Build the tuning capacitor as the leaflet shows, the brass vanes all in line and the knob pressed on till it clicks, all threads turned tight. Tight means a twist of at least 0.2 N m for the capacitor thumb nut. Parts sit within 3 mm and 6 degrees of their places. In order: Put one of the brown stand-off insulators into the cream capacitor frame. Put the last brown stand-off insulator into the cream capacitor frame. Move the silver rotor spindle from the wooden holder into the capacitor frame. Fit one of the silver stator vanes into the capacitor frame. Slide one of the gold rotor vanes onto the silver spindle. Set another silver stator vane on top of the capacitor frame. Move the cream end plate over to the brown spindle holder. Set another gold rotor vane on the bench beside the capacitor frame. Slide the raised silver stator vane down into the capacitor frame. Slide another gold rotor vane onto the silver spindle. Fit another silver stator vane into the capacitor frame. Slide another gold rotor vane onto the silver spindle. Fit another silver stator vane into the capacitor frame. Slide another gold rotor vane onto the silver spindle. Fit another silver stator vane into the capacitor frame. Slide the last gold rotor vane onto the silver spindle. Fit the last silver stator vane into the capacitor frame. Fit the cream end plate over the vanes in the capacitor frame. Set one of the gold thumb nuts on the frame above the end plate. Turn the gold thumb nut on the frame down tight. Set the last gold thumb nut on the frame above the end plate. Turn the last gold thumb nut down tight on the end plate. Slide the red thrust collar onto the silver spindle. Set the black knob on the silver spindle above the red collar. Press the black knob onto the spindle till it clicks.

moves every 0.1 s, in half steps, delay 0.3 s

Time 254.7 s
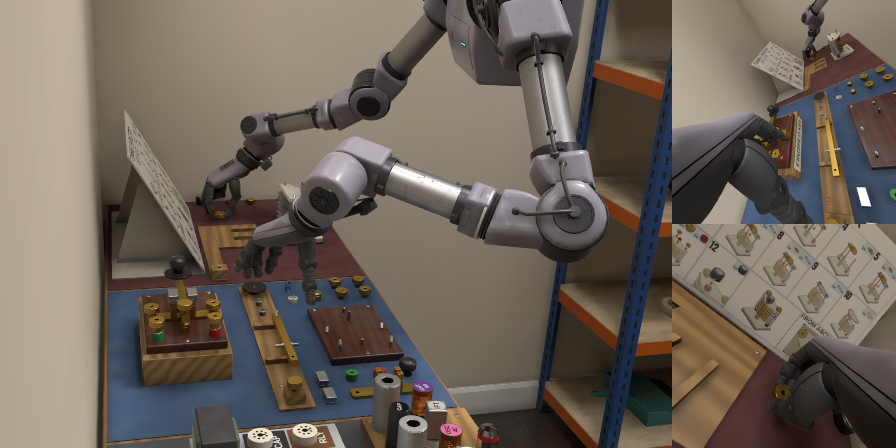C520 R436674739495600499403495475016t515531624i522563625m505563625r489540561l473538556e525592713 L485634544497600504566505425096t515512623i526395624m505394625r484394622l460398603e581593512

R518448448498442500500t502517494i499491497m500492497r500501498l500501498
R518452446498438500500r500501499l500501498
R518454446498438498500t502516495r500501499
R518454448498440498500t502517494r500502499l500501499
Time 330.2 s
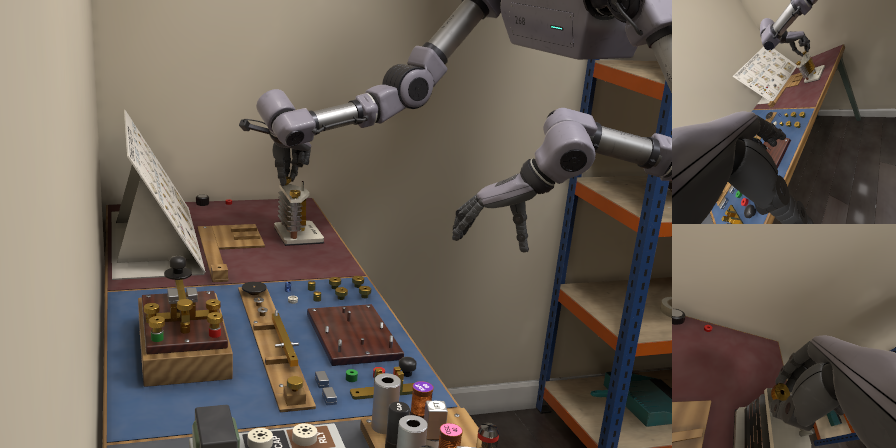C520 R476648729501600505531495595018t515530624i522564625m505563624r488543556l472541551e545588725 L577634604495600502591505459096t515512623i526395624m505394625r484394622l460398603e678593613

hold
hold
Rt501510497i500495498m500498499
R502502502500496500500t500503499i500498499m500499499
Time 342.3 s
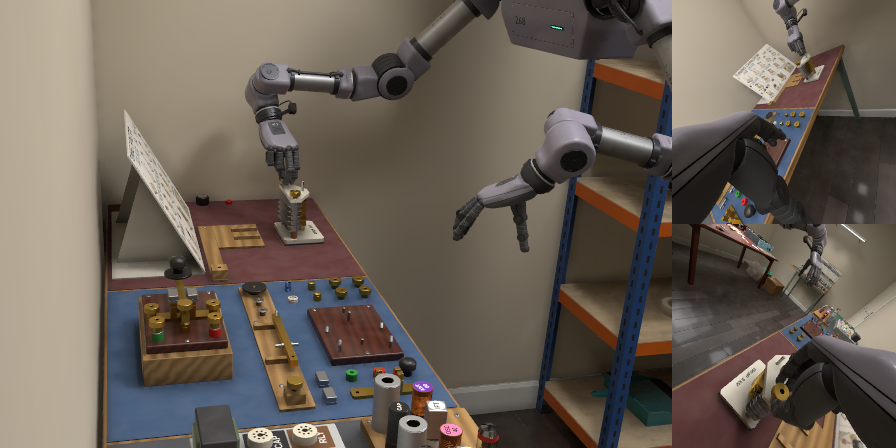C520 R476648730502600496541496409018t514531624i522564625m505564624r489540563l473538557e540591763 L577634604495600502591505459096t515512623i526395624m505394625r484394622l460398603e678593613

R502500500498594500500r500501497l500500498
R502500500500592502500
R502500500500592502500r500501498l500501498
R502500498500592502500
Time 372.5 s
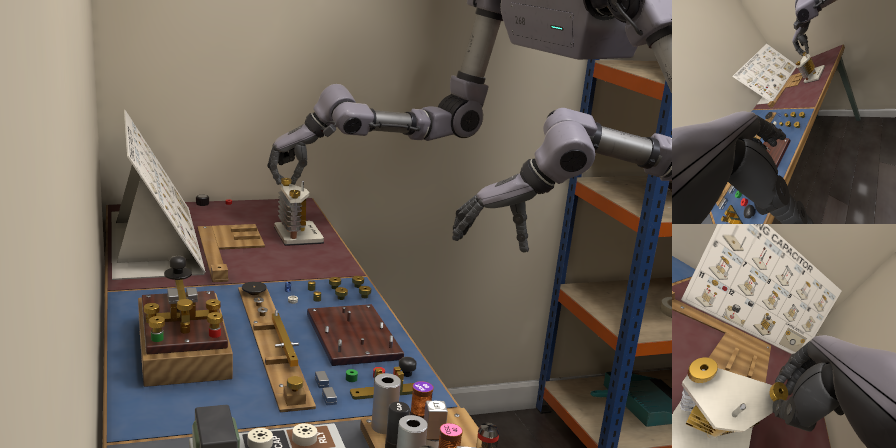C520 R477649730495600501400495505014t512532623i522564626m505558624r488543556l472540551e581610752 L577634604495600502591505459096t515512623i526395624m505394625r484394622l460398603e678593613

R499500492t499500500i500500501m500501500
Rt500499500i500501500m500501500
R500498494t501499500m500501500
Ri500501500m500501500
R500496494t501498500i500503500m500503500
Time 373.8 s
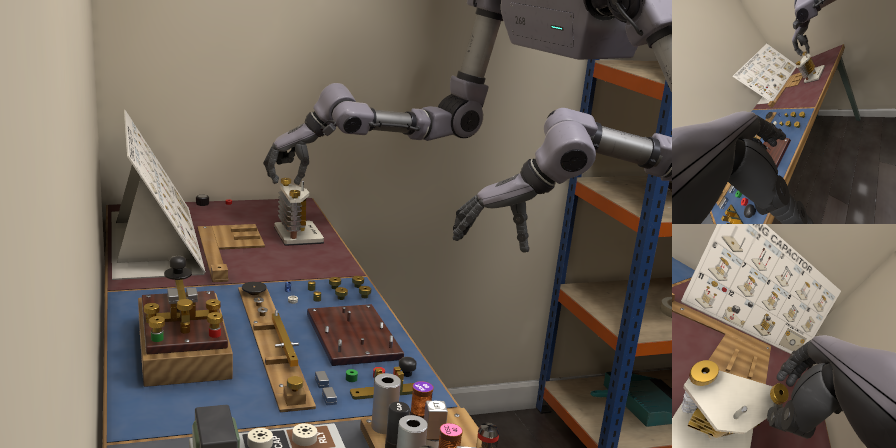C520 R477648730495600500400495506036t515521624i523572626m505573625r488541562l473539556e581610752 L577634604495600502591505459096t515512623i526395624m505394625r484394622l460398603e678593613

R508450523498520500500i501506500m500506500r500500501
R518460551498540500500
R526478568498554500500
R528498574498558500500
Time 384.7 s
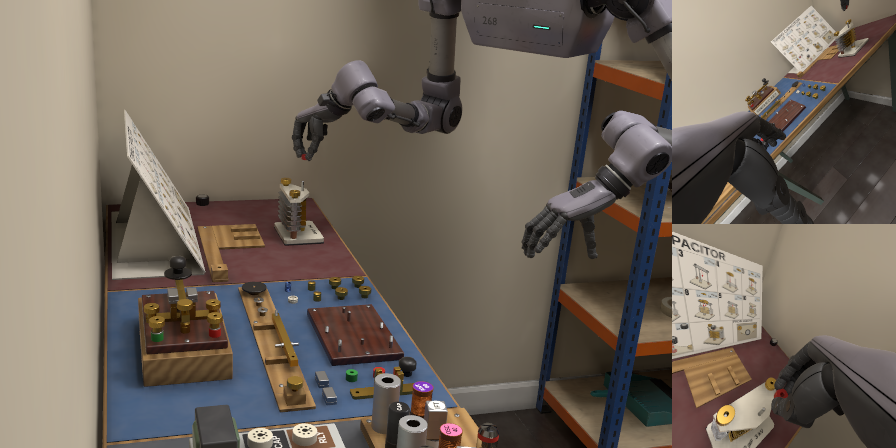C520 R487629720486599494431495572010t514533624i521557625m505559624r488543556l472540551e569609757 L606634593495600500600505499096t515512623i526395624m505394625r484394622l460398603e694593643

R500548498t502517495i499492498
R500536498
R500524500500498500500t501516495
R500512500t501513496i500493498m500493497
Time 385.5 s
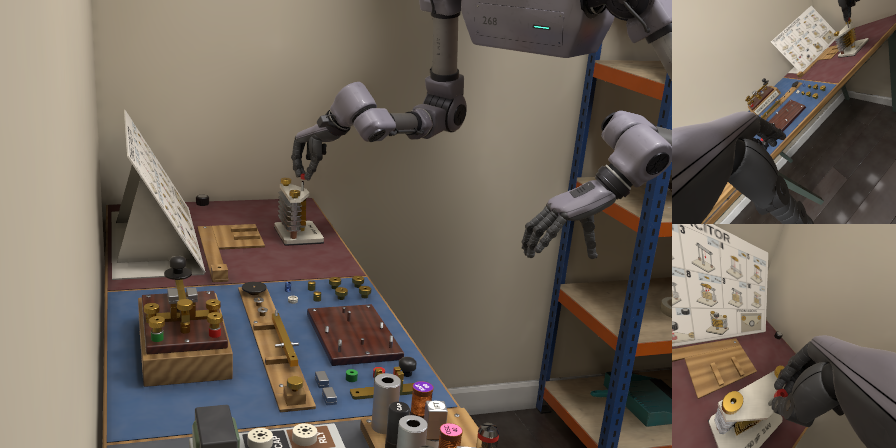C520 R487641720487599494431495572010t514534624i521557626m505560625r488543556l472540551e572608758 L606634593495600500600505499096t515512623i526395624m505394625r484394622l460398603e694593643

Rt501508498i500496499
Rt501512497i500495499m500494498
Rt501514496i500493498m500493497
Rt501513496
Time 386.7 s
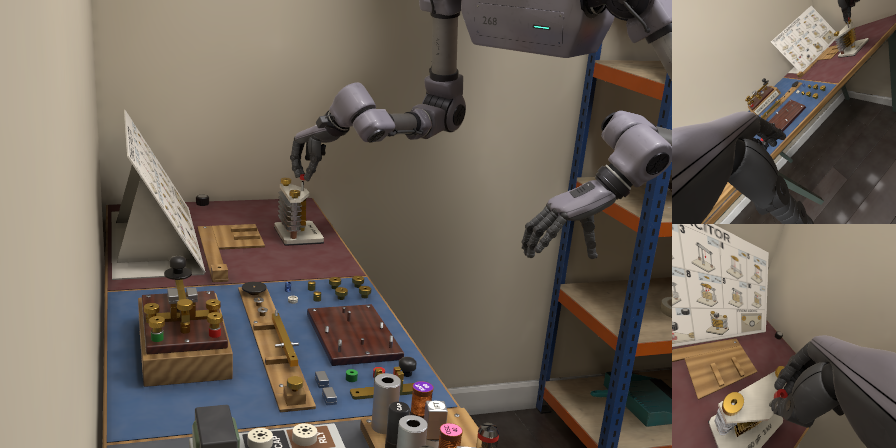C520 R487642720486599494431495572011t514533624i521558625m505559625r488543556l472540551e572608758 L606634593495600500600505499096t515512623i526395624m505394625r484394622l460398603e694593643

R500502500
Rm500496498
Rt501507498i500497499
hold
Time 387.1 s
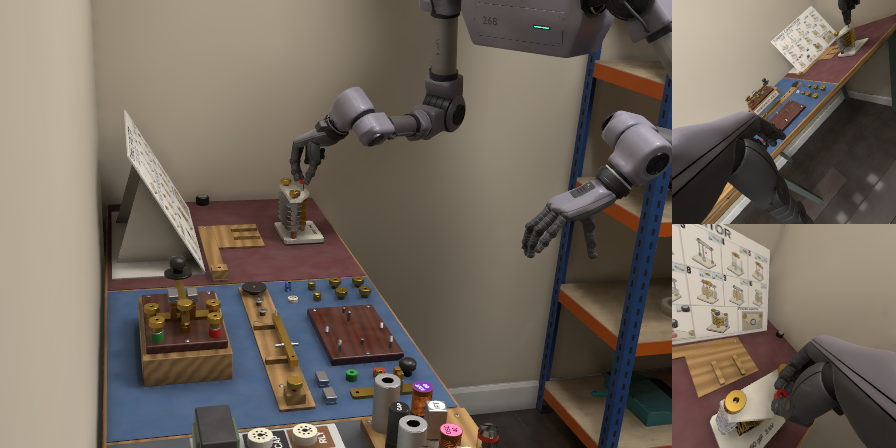C520 R486644720486599494431495572011t514533624i521557625m505559625r488543556l472540551e571608758 L606634593495600500600505499096t515512623i526395624m505394625r484394622l460398603e694593643

hold
Rt501508498
R498500500t501509498i500496499
Rm500495498
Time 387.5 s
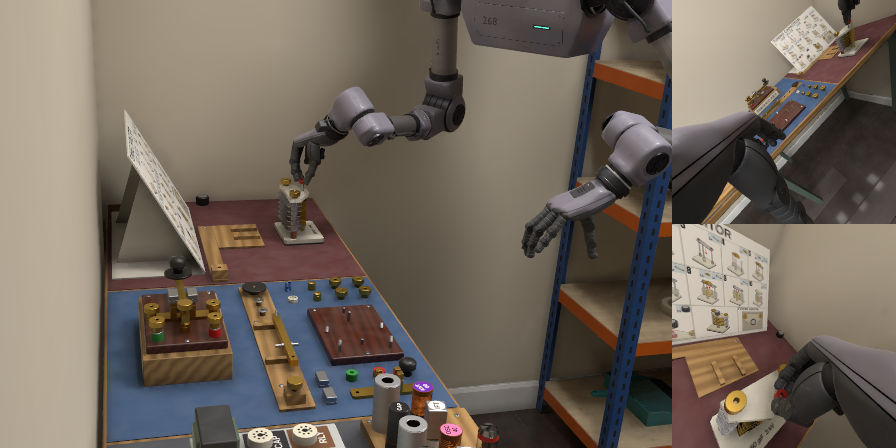C520 R486644720486599494431495572011t514532624i521557625m505559625r488543556l472540551e571608758 L606634593495600500600505499096t515512623i526395624m505394625r484394622l460398603e694593643

Rt501507498i500497499m500496498
hold
Rt501506498i500498499m500497499r500500501
R500508500l500500501
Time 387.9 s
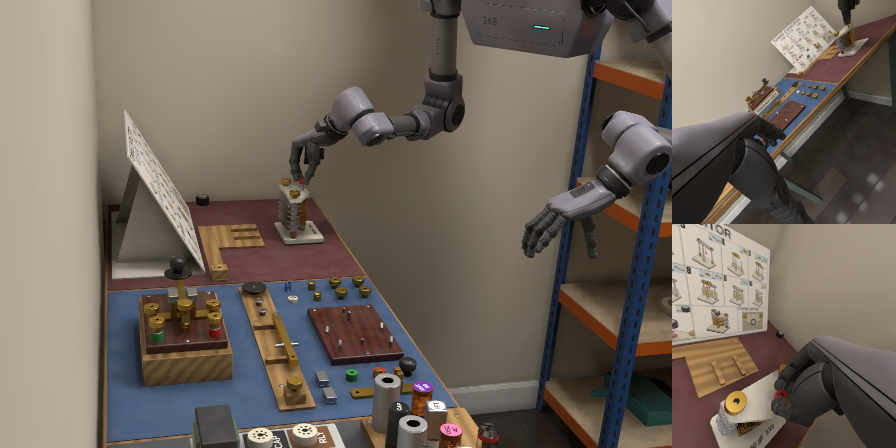C520 R486644720487599494431495572011t514533624i521557625m505559625r488543556l472540551e571608758 L606634593495600500600505499096t515512623i526395624m505394625r484394622l460398603e694593643

R500516500t501508498i500497499m500496499
R500522502t501510498i500496499m500495498
R500522502i500495499r500500499l500500499
R500514500
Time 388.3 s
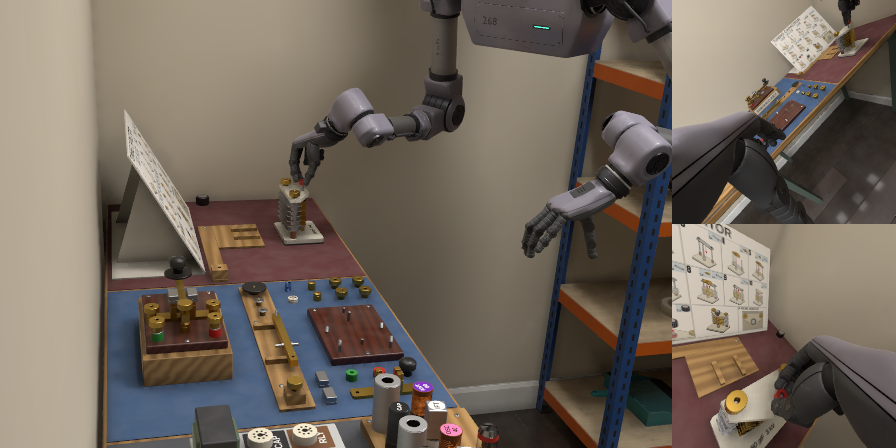C520 R486645720486599494431495572011t515532624i521558625m505559625r488543557l472540552e571608758 L606634593495600500600505499096t515512623i526395624m505394625r484394622l460398603e694593643

Rt500508498i500496499m500496498
Rt500506498i500498499m500497498
Rt500504499m500497499r500500501l500500501
Rt500503499i500499499m500498499r500499502
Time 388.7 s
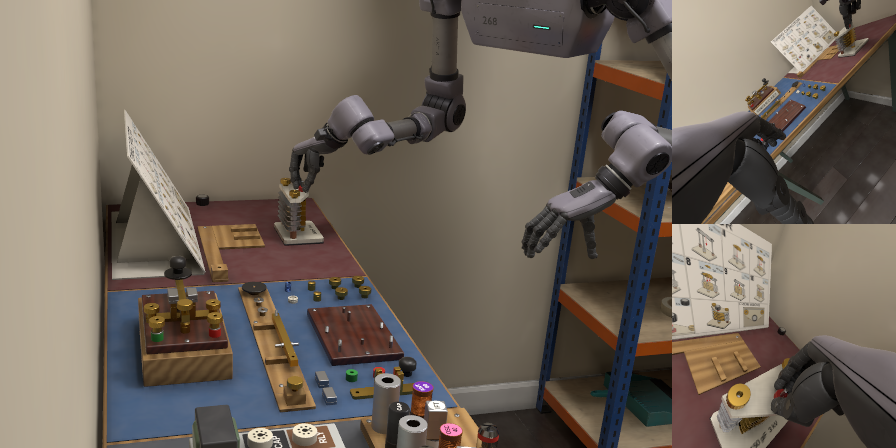C520 R486649720486599494431495572010t514533625i521557626m505559625r488543556l472540551e572608758 L606634593495600500600505499096t515512623i526395624m505394625r484394622l460398603e694593643

Rt500501500i500499500m500499500r500500501
Rt500501500i500500501m500499500r500500499l500500499
Rt500499500m500501500l500500499
R500500500i500501500
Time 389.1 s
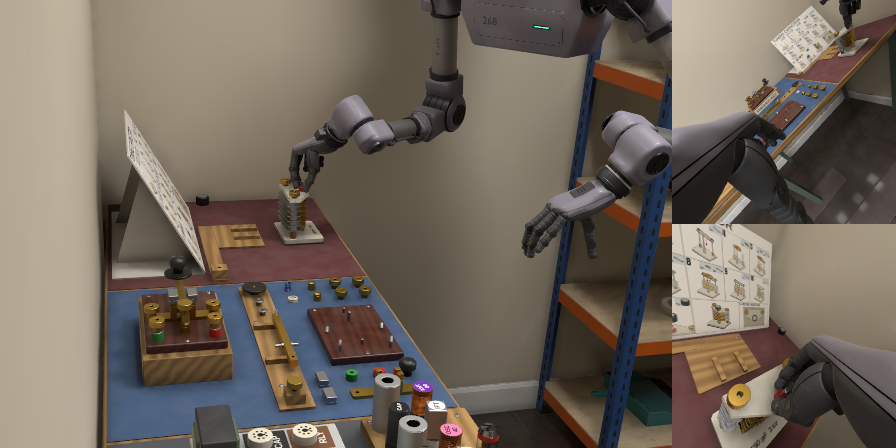C520 R486649720487599494431495572011t514532624i521558625m505560625r488542557l472540552e572608758 L606634593495600500600505499096t515512623i526395624m505394625r484394622l460398603e694593643

Rt500499500m500501500
Rt500498500i500503499m500503500
Rt501494500i501507500m500506500r500499502l500499502
Rt501492500i501509500m500507500r500499505l500499504
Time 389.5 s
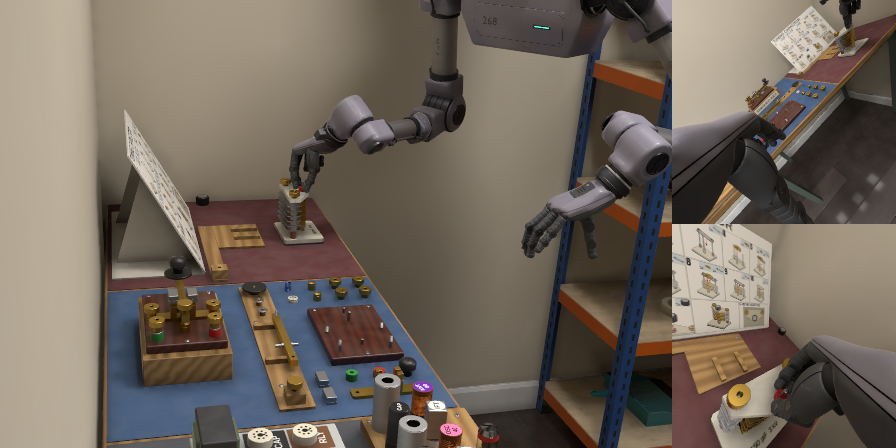C520 R486649720486599494431495572013t514531625i521558626m505561625r488542556l472540551e572608758 L606634593495600500600505499096t515512623i526395624m505394625r484394622l460398603e694593643

Rt501492499r500499505l501498505
Rm500502500r500499506l500498505
Rt500501500r500499505l500499504
Rr500499504l500500503
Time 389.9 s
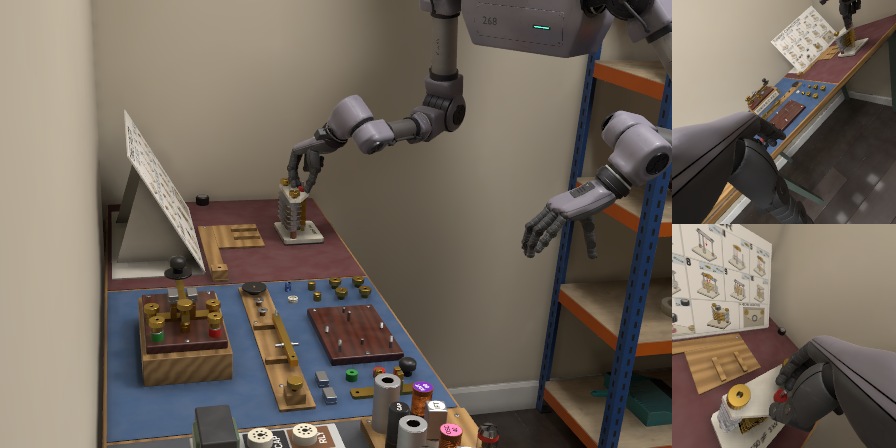C520 R486649720486599494431495572026t515525625i522566626m505567625r488541559l473539554e572608758 L606634593495600500600505499096t515512623i526395624m505394625r484394622l460398603e694593643

Rt500503500
R500498500t500502500r500500501l500500501
Rr500500501
R500500500
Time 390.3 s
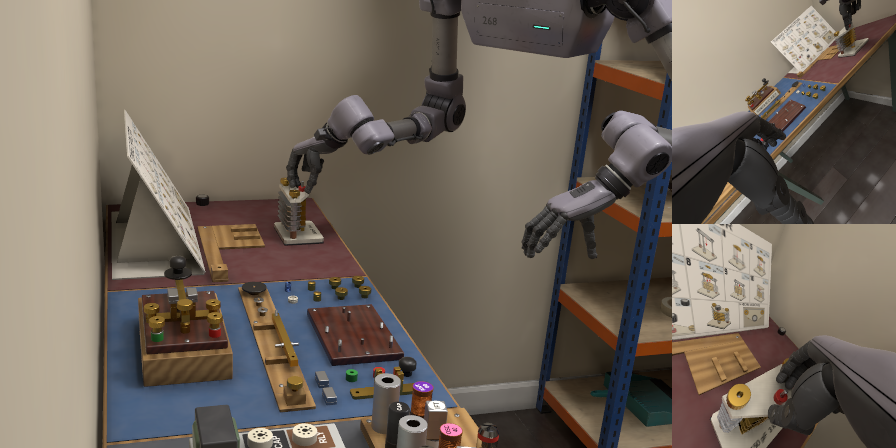C520 R486649720486599494431495572029t515524624i522568626m505568625r489540565l473538559e572608758 L606634593495600500600505499096t515512623i526395624m505394625r484394622l460398603e694593643

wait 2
R496472502t500499500i500501500m500501500
R486450505502496500500t500495500i500505500m500505500
R449458514507486493500t500492500i501507500m500507500
R414478525515478489500m500506500
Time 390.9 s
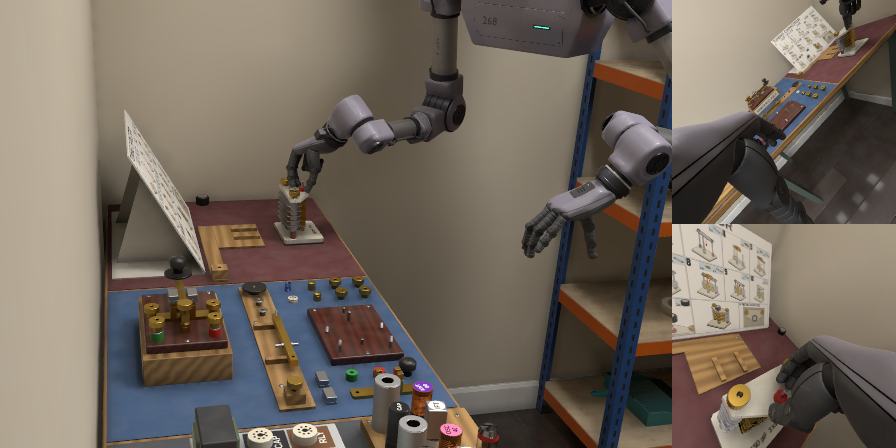C520 R486648720486599494431495572028t515526624i522568626m505568625r489540566l473538559e572608758 L606634593495600500600505499096t515512623i526395624m505394625r484394622l460398603e694593643

R394488533517472487500
R395496535517470487500
R399502537519470488500
R402506534519472490500
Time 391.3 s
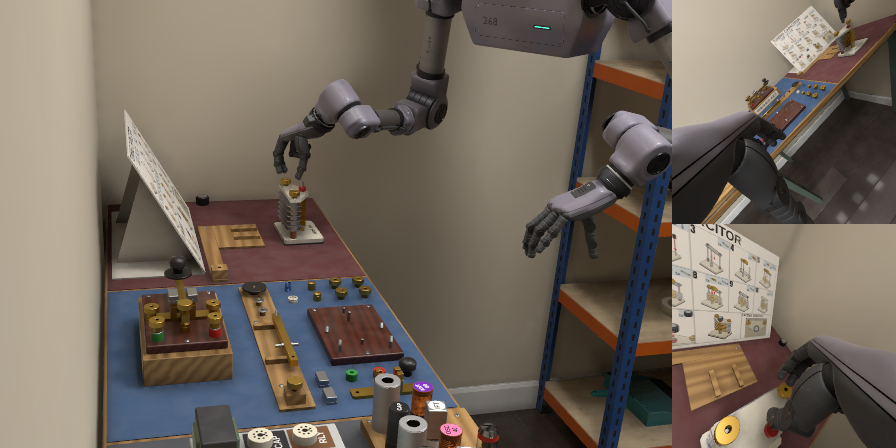C520 R476641723491600498424494565040t515519624i523574626m505574625r489540566l473538559e557607765 L606634593495600500600505499096t515512623i526395624m505394625r484394622l460398603e694593643

R411512539519472490500
R418520547517472493500
R428530552518474495500
R436538555518476497500
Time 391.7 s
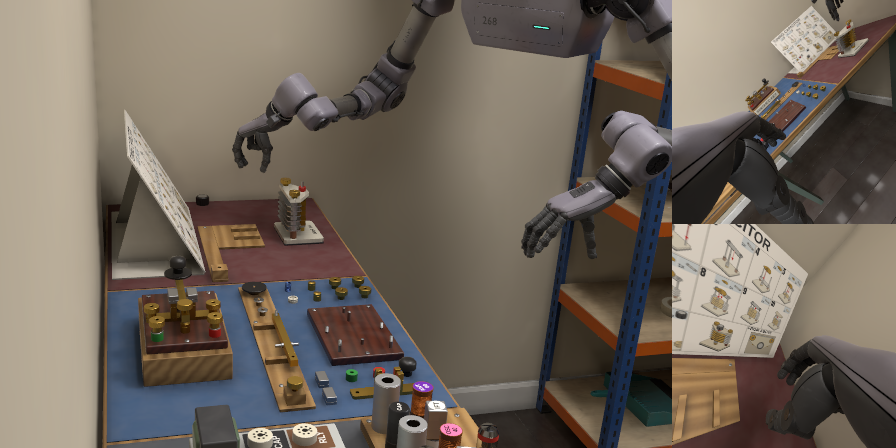C520 R454641732500599512411495545042t515518624i523575626m505576625r489540566l473538559e533599774 L606634593495600500600505499096t515512623i526395624m505394625r484394622l460398603e694593643

R446544557516476497500
R455548560516478499500
R461552561516478499500
R467552559514480499500
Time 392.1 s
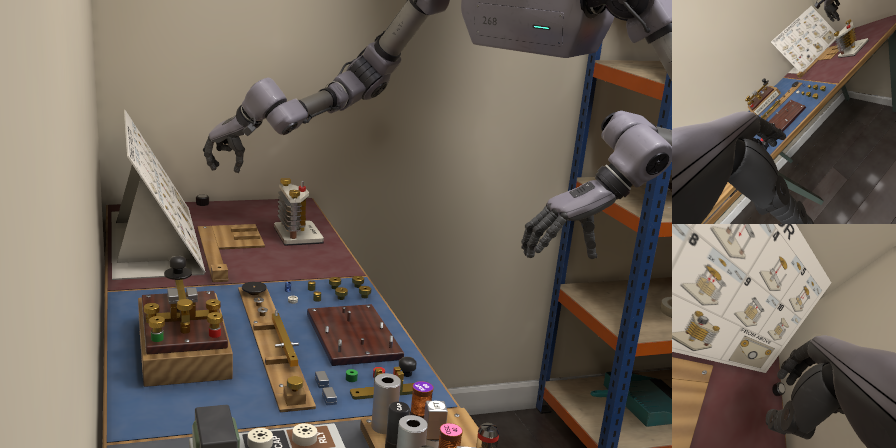C520 R437647743502597526404495526043t515518624i523575626m505576625r489540566l473538559e523592777 L606634593495600500600505499096t515512623i526395624m505394625r484394622l460398603e694593643

R467552559514480501500
R467552559514480501500
R472548550512482501500
R479538538508486501500
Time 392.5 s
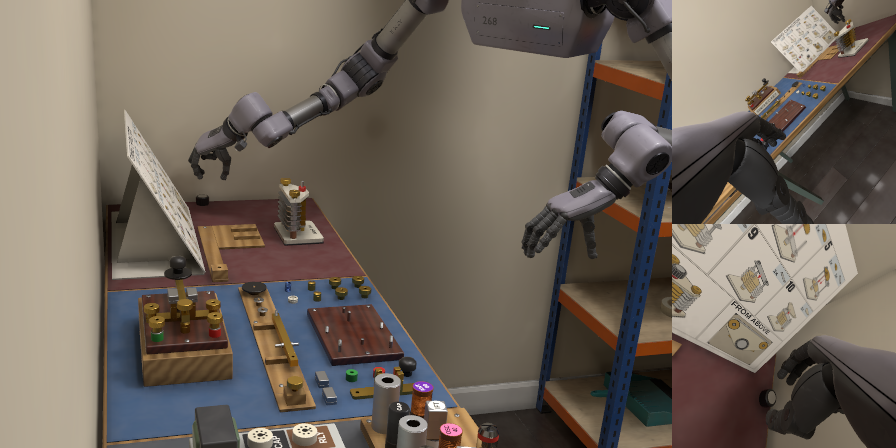C520 R427657757500593537401496510043t515518624i523575626m505576625r489540566l473538559e521591777 L606634593495600500600505499096t515512623i526395624m505394625r484394622l460398603e694593643

R492524521504492502500
hold
hold
hold
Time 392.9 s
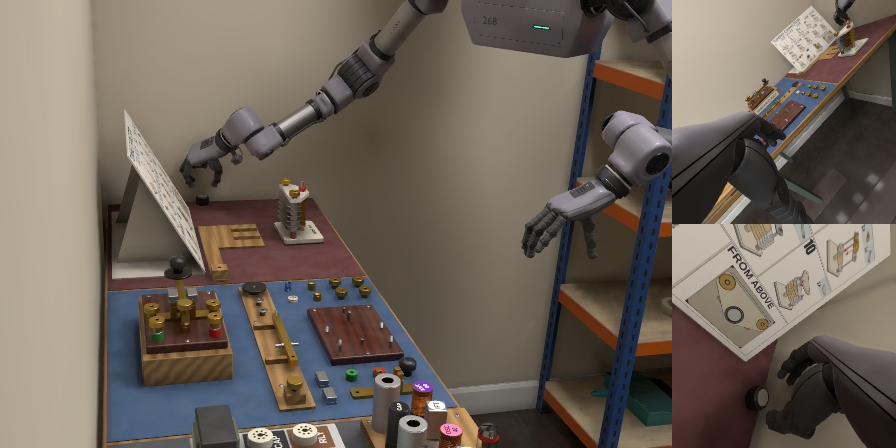C520 R420666769494589544400495497043t515518624i523575626m505576625r489540566l473538559e519592773 L606634593495600500600505499096t515512623i526395624m505394625r484394622l460398603e694593643

hold
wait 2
R500522498
R498542498
R500548496
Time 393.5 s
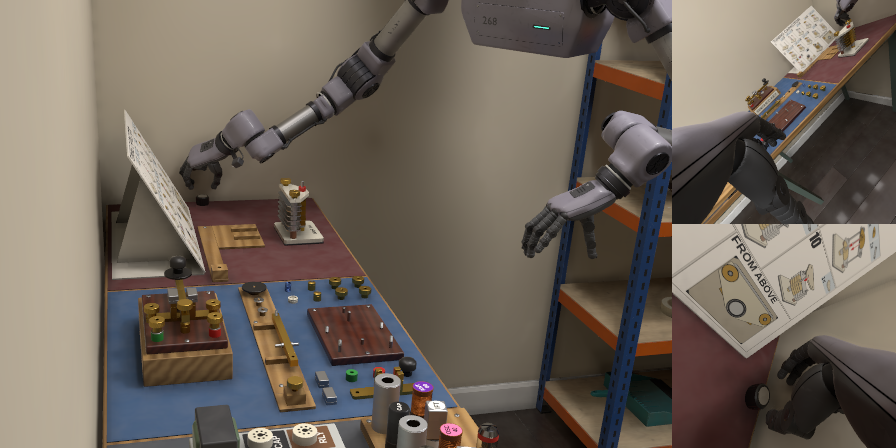C520 R420667770493589545400495496043t515518624i523575626m505576625r489540566l473538559e519592772 L606634593495600500600505499096t515512623i526395624m505394625r484394622l460398603e694593643

R500540498
R502524500
hold
Ri500501500
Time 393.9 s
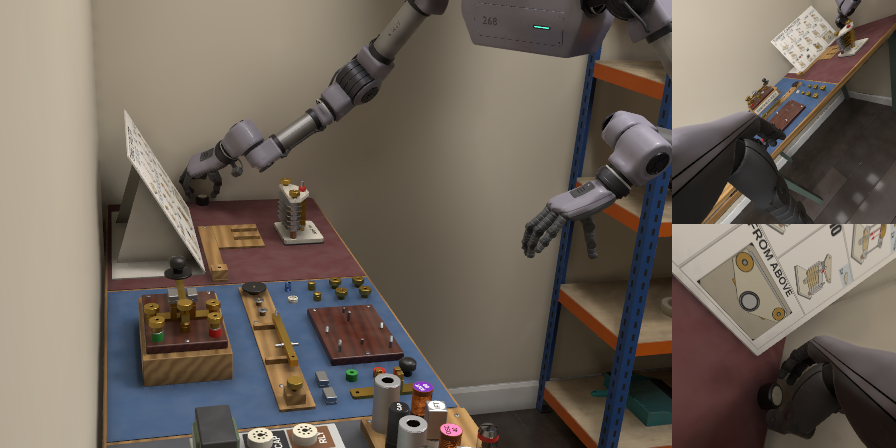C520 R420674769493589545400495496043t515518624i523575626m505576625r489540566l473538559e518595765 L606634593495600500600505499096t515512623i526395624m505394625r484394622l460398603e694593643

hold
Rt500503500i500498500m500499500
Rt500505500i500495500m500495500
Rm500492500
Rt500504500i499494500m500495500
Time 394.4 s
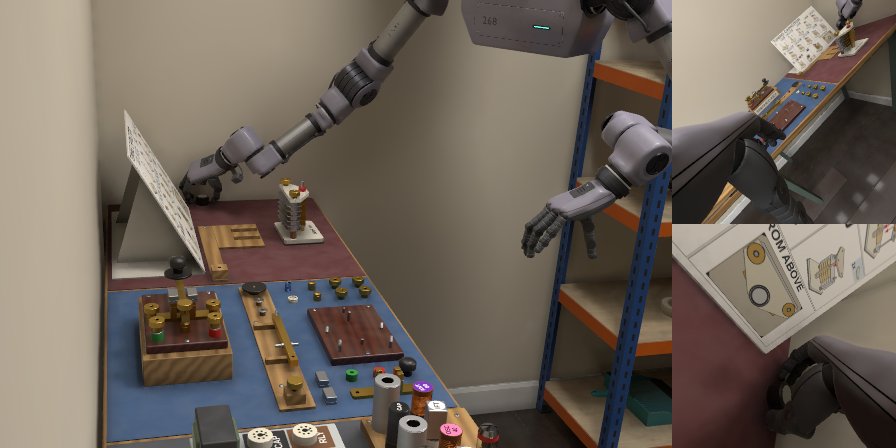C520 R420677769493589545400494496043t515518624i523575625m505576625r489540566l473538559e517595762 L606634593495600500600505499096t515512623i526395624m505394625r484394622l460398603e694593643

Rt500504500i499494500m500495500
Ri499494500
Rt500499500i500498499m500499500
Rt501515496i499492497m500493497r500500499l500500499
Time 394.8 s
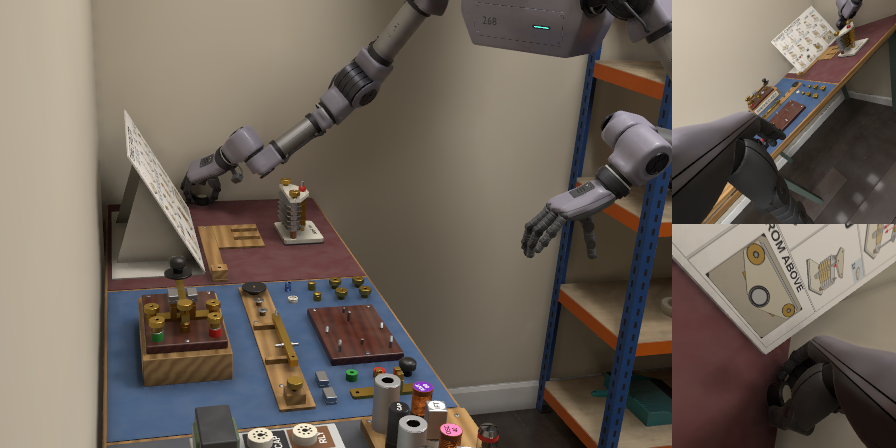C520 R420677769493589545400494496033t515523624i523571626m505569625r489540566l473538559e517595762 L605634593495600500600505499096t515512623i526395624m505394625r484394622l460398603e694593643

Rt503529490i499486496m500486494r500500497l500500497
Rt503533488i499485496m500485494
Rt503528490i499487496r500500497
Rt503530489i499485496m500484494r500500497l500500498
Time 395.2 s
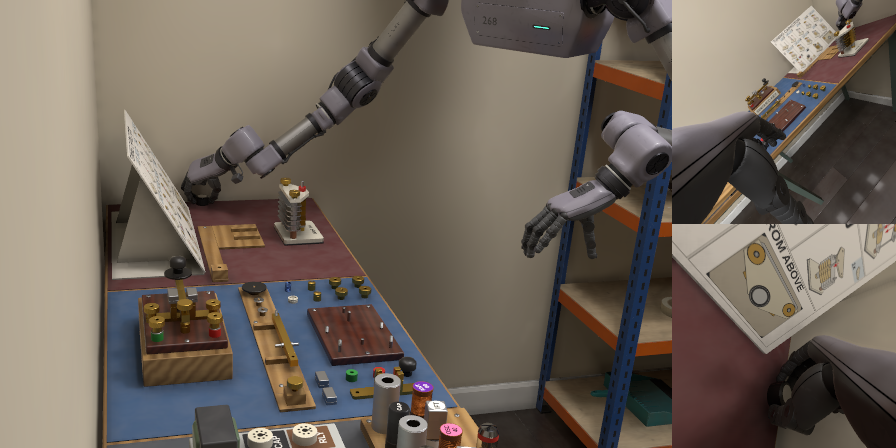C520 R420677769493589545400494496028t515525624i522567625m505568625r489540566l473538559e517595762 L606634593495600500600505499096t515512623i526395624m505394625r484394622l460398603e694593643

Rt503531488i499484495m500483493l500500498
Ri499485495m500484493r500500497l500500498
Rt503527490i499487496m500485494r500501497l500501498
R500498500t503523493i499489497m500487495l500501498
R502480496t503521493i499490497m500488495r500501497l500501498
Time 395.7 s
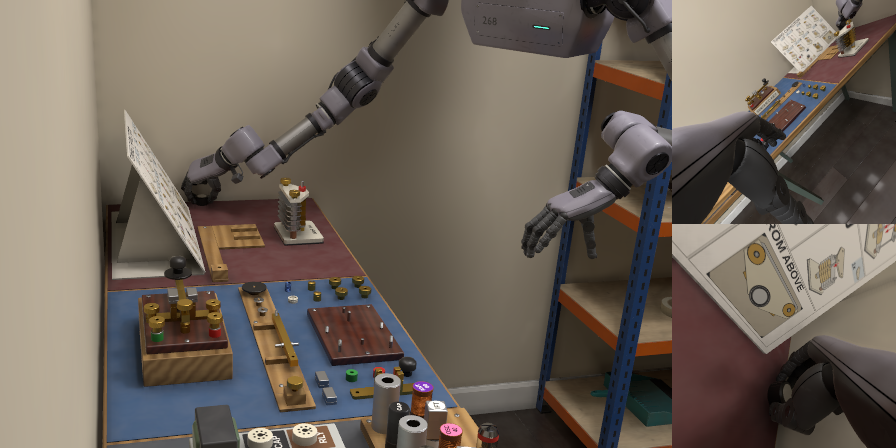C520 R420677769493589545400494496026t515526624i522567625m505568625r489540561l473538555e517595762 L606634593495600500600505499096t515512623i526395624m505394625r484394622l460398603e694593643

R503456490t502518495i499492498m500490496l500501498
R513432485502500498500t501512497i500495499m500493498r500501498
R530422475501500494500t501514496i500494498m500492497l500501499
R555430457499502490500t501518495i499492498m500491496r500502499l500501499
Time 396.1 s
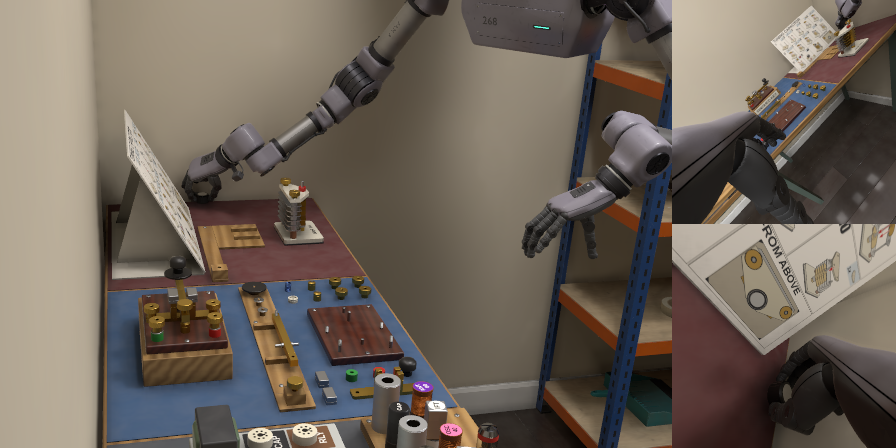C520 R420674768493589545400495496026t515526624i522567625m505568625r488541557l473539552e518595764 L606634593495600500600505499096t515512623i526395624m505394625r484394622l460398603e694593643

R572448446499504488500t502523493i499490497m500488495
R577458441501504488500t502527491i499487496m500486494
R579458439501502488500t503529489i499486496m500485494
R579458439501502488500t503531489i499485496m500483494
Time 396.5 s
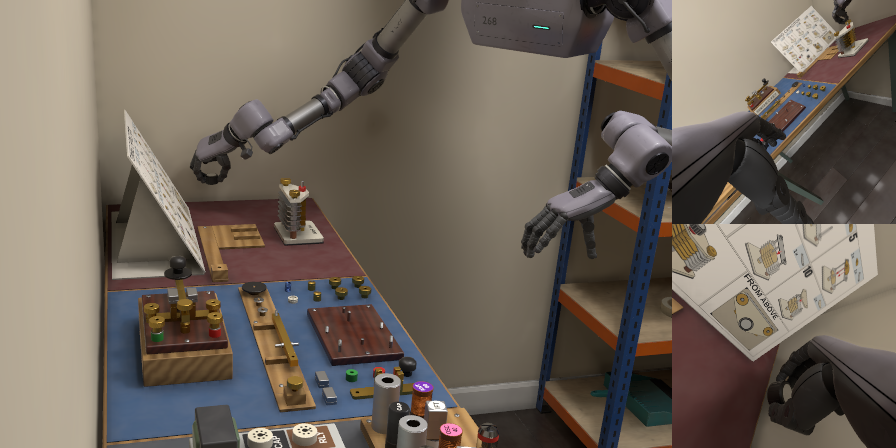C520 R429659761498589545400499496027t515526624i522567625m505568625r488543556l472540551e522591778 L606634594495600500600505499096t515512623i526395624m505394625r484394622l460398603e694593643

R579460441t503530489
R579462441500502496500
R583460439t503527491i499487496m500485494
R583458439500500502500t502524492i499489497m500487495
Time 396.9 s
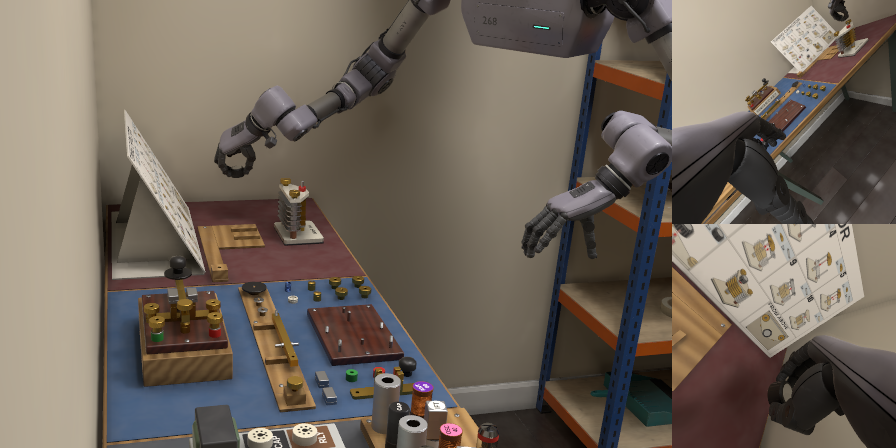C520 R447650748505589546400507498026t515526624i522567625m505567625r488543555l472540551e528592782 L606634593495600500600505499096t515512623i526395624m505394625r484394622l460398603e694593643

R581460439501498508500t502521494i499490498m500489496
R581464441501498510500t502519495i499492498m500490496
R581466439499498510500t501517495
R579480441499498510500t501516496i500493498m500491497
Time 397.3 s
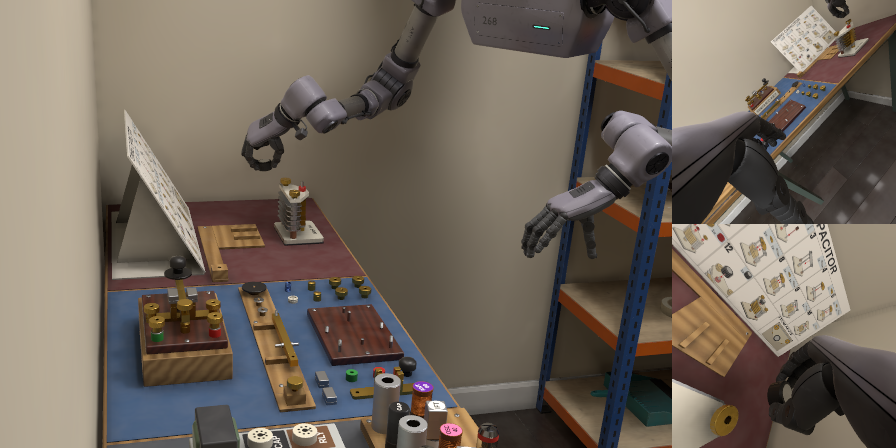C520 R463642737505589545400506498026t515526624i522566625m505567625r488543555l472540551e539599777 L606634593495600500600505499096t515512623i526395624m505394625r484394622l460398603e694593643

R574498446501498510500t501515496i500494498
R551518462501500508500t502518495i500493498m500490496
R524532480t502520495i500492498
R507526493t502522494i499491498m500488496
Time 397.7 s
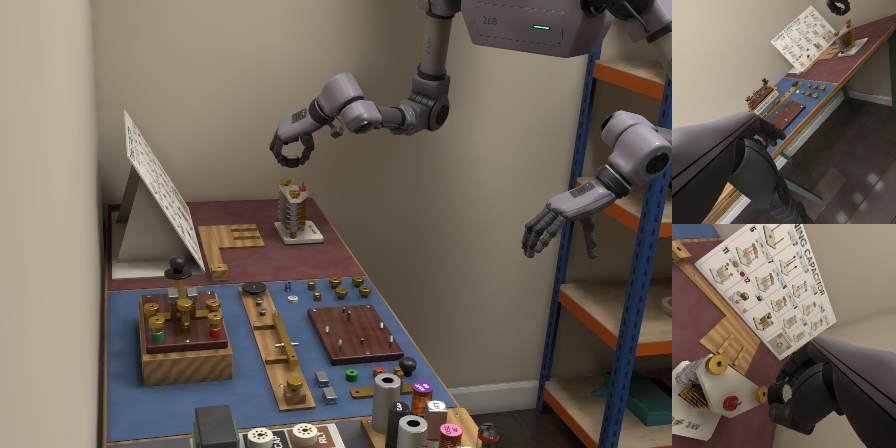C520 R482635723496589545400497496027t515525624i522566625m505567625r488543555l472540551e562608761 L606634593495600500600505499096t515512623i526395624m505394625r484394622l460398603e694593643

R504516496t502523493i499490497m500488495
Rt501516496i500493499m500491497
Rt501515496
R500500500i500494499
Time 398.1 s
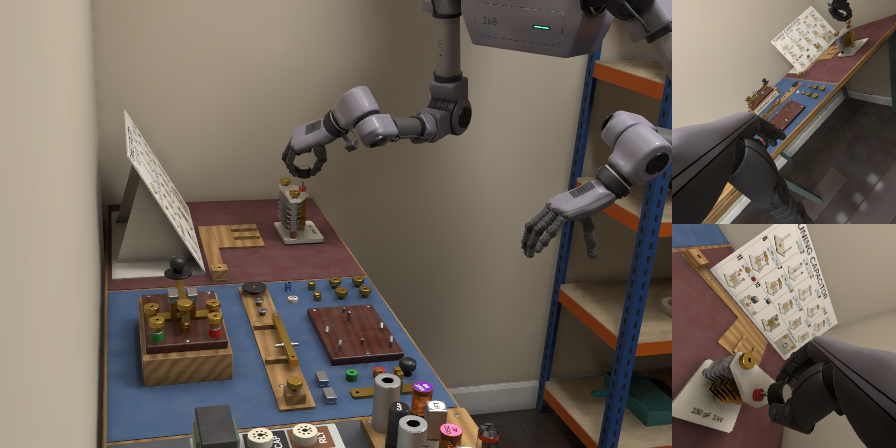C520 R487640719494589545400495496026t515526624i522567625m505567625r488543555l472540551e574609752 L606634593495600500600505499096t515512623i526395624m505394625r484394622l460398603e694593643

Rt501514497
Rt501513497m500492497
Ri500495498
Rt501512497m500493497
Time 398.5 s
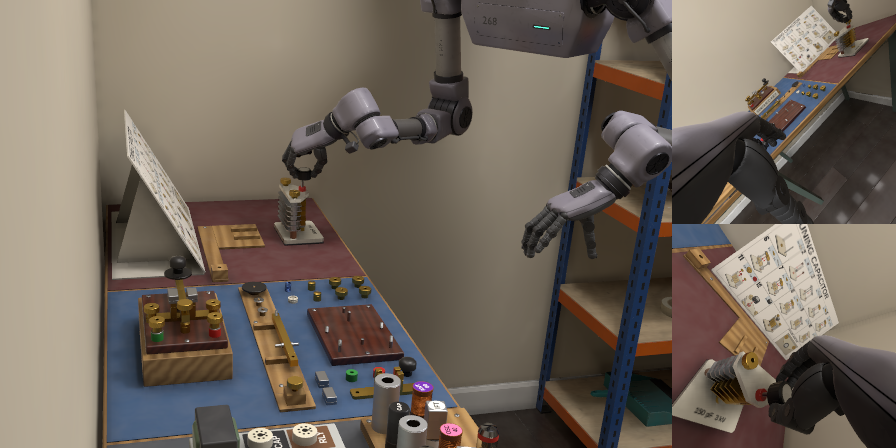C520 R488641719494589545400495496027t515525624i522567626m505567625r488543555l472540551e575609752 L606634593495600500600505499096t515512623i526395624m505394625r484394622l460398603e694593643

Ri500496499
Rt501514497i500495499m500492497
Rt501517496i500494499m500491497
Ri500493498
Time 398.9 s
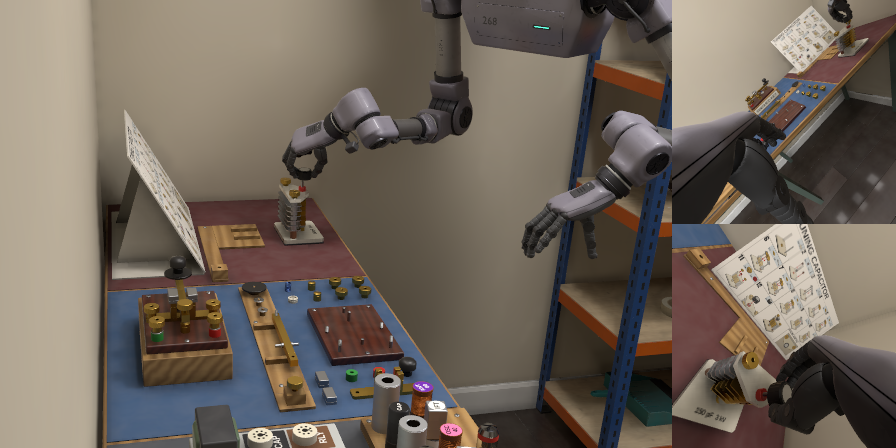C520 R488641719494589545400495496027t515525624i522567625m505567625r488543555l472540551e575609752 L606634593495600500600505499096t515512623i526395624m505394625r484394622l460398603e694593643

R496504500
R494508500
R496512500498498502500
R500514500
R502510502500500500500
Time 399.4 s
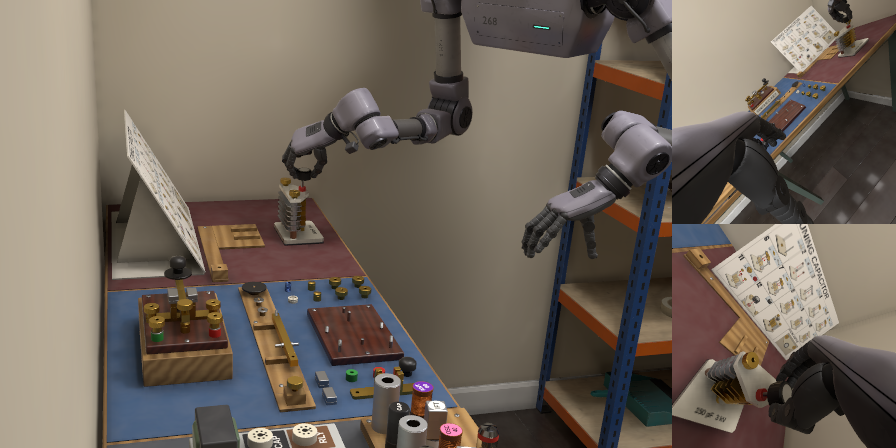C520 R487641719494589545400495496027t515525624i522567625m505568625r488543555l472540551e574609752 L606634593495600500600505499096t515512623i526395624m505394625r484394622l460398603e694593643

R500504500
hold
hold
R500502500
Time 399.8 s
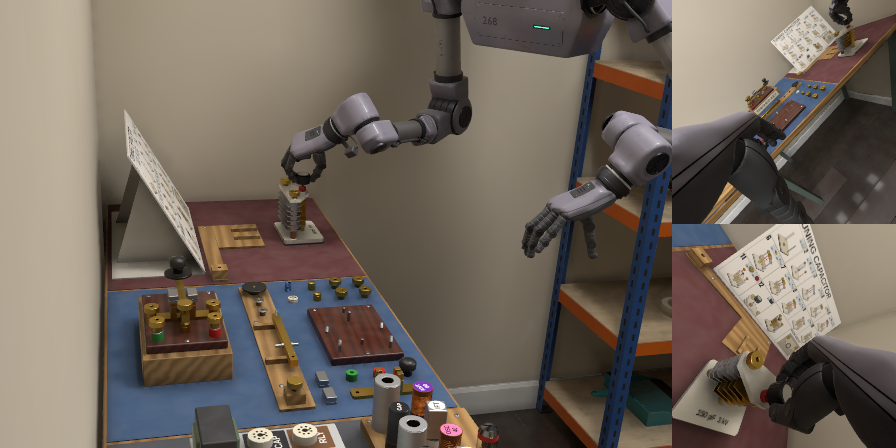C520 R487643719493589545400494495027t515525624i522567625m505568625r488543555l472540551e575609753 L606634593495600500600505499096t515512623i526395624m505394625r484394622l460398603e694593643

R500504500
hold
hold
hold
Rt501508498i500497499m500495498
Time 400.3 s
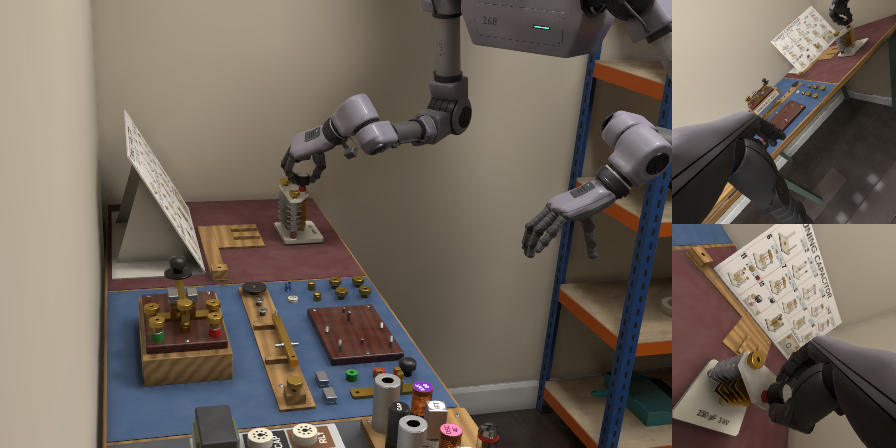C520 R487644719493589545400494495027t515525624i522567625m505568625r488543555l472540551e574609753 L606634593495600500600505499096t515512623i526395624m505394625r484394622l460398603e694593643

Rt500499500i500499500m500499500
Ri500501500m500501500
hold
Rt500500499i500501500m500501500
Rt500499500i500501500m500501500
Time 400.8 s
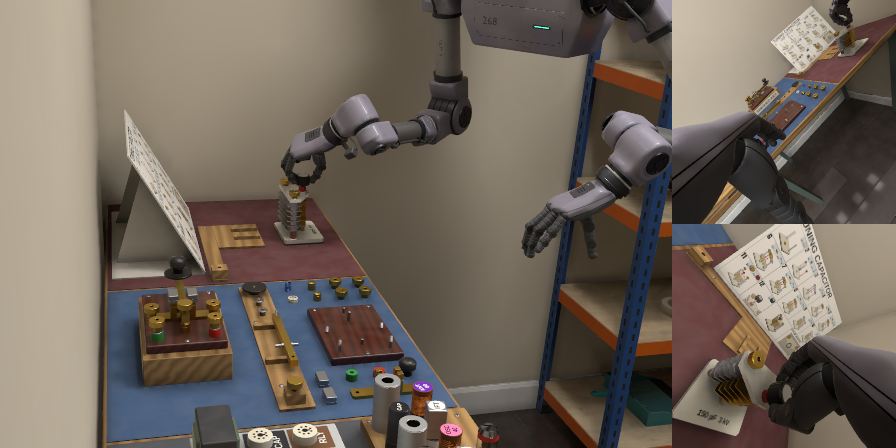C520 R487644719493589545400494495028t515524624i522567625m505568625r488543555l472540551e575609753 L606634593495600500600505499096t515512623i526395624m505394625r484394622l460398603e694593643

Rt500495500i501506500m500505500
Rt500494500i501507500m500507500r500498504l500499504
Rt500496500r500497506l501497505
Rm500503500r500499506l501498506
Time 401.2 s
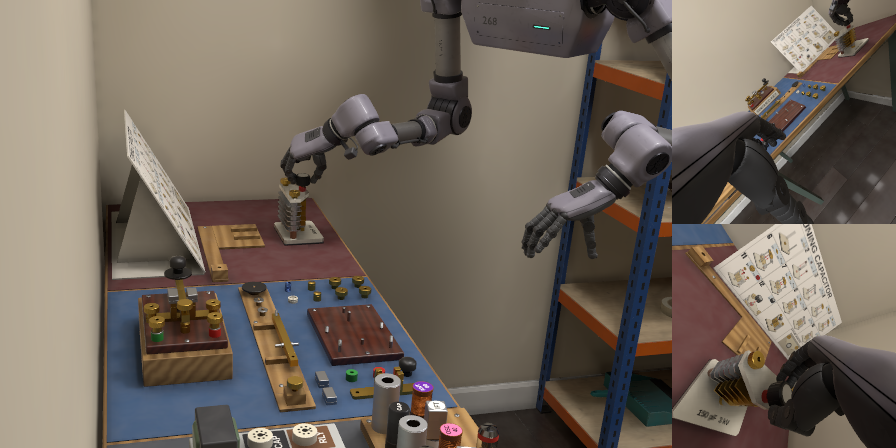C520 R487644719493589545400494495031t515523624i522569625m505570625r488543555l472540551e575609753 L606634593495600500600505499096t515512623i526395624m505394625r484394622l460398603e694593643

Rr500499506l500499505
Rr500499505
Rl500500502
Rl500500501
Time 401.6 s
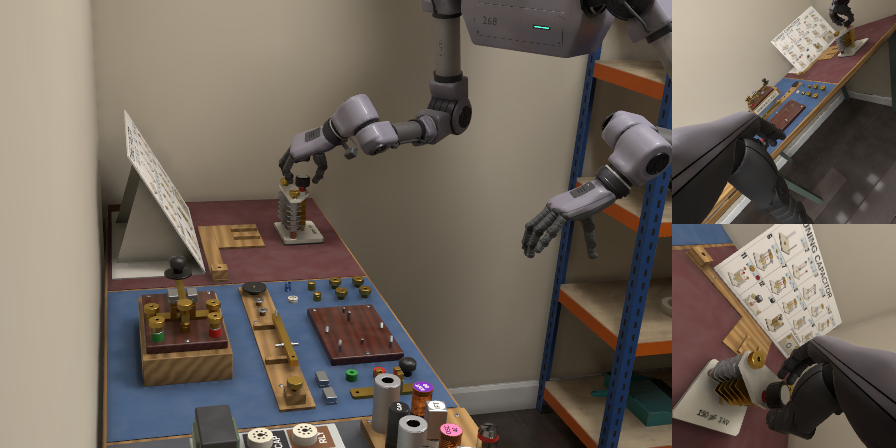C520 R487644719493589545400494495043t515518624i523575625m505576625r489541561l473538555e575609753 L606634593495600500600505499096t515512623i526395624m505394625r484394622l460398603e694593643

R502488500496500500500l500500501
R506466501490500499500
R513462507474500498500
R521480512456498498500
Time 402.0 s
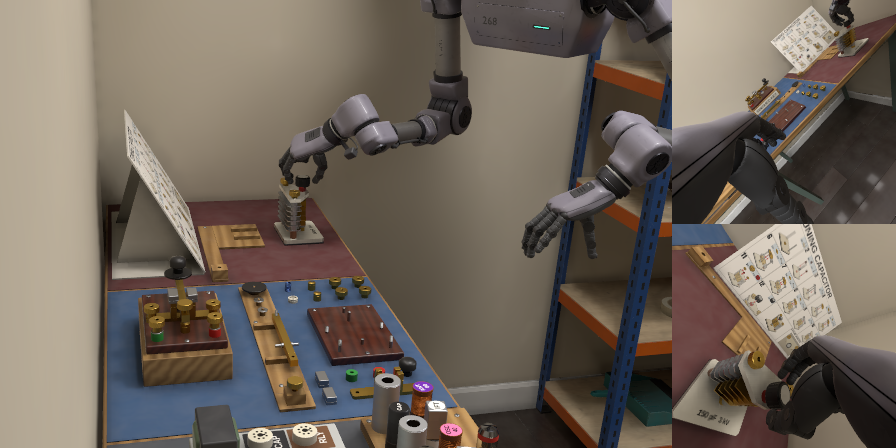C520 R487644719493589545400494495043t515518624i523576625m505576625r489540566l473538559e575609753 L606634593495600500600505499096t515512623i526395624m505394625r484394622l460398603e694593643

R525494516448498498500
R525500514452500498500
R519504506464500497500
R508512501
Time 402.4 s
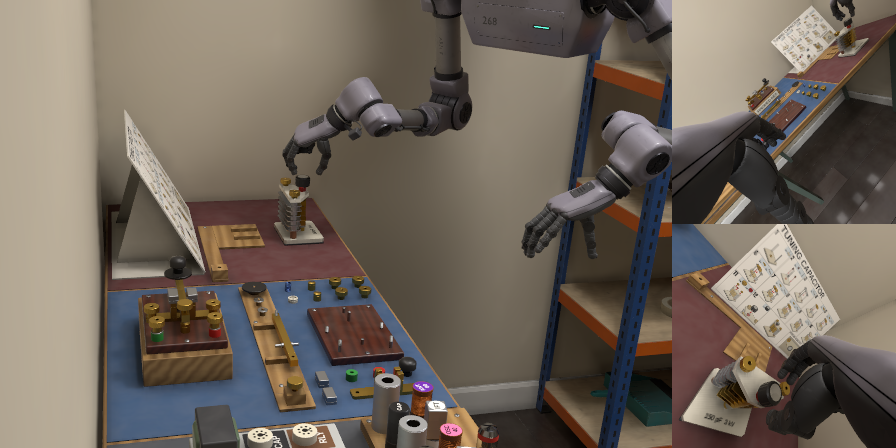C520 R490638719494596526400494496043t515518624i523576625m505576625r489540566l473538559e576606763 L605634593495600500600505499096t515512623i526395624m505394625r484394622l460398603e694593643

R502520500496500500500
R500522498
R502524502
R504532502
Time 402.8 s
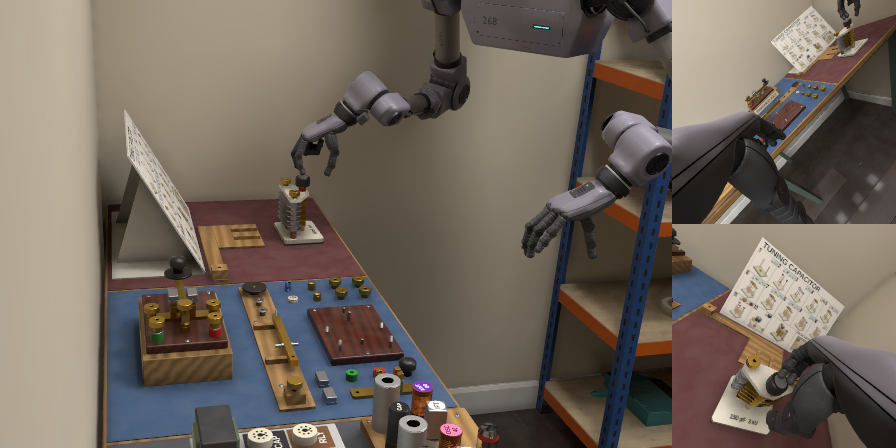C520 R494640720495600500400495497043t515518624i523576625m505576625r489540566l473538560e577599780 L606634594495600500600505499096t515512623i526395624m505394625r484394622l460398603e694593643

R506534501i500502501
Rm500503502
Ri500504502m500504503
Ri500506502m500504503
